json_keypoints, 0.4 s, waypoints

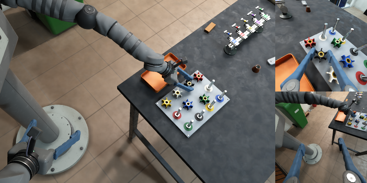R 361 -275 1138, 11 73 -67, 98 -19 -4, 124. L 867 81 841, 77 -3 -64, -4 -100 1, 43. Camera 590 -486 1846, 2 45 -89, 100 3 4
{"right": {"points": [347.7, -362.9, 1218.2, 290.8, -261.3, 1140.7, 432.1, -288.5, 1135.0]}, "left": {"points": [775.4, 84.3, 917.8, 866.2, 49.1, 840.9, 868.5, 112.1, 840.6]}}

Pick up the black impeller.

{"right": {"points": [347.6, -362.8, 1218.3, 290.7, -261.1, 1140.7, 432.0, -288.4, 1135.1]}, "left": {"points": [754.7, 90.1, 961.6, 840.2, 46.9, 884.6, 849.7, 99.5, 884.2]}}
